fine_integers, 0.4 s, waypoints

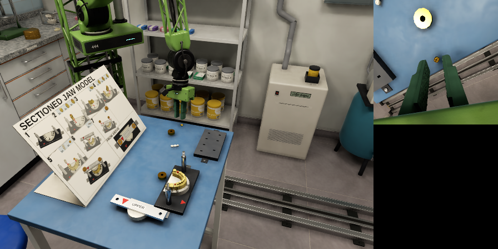R 821 30 898, 17 -16 -97, -95 -29 -12, 22. Base. Camera 1589 -490 1513, -66 48 -57, 59 81 -1
82147,3029,89783,24732,-18618,3555,2221,0,0,0

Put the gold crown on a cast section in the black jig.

81779,2598,89310,22813,-24122,36,2221,2,2,-1
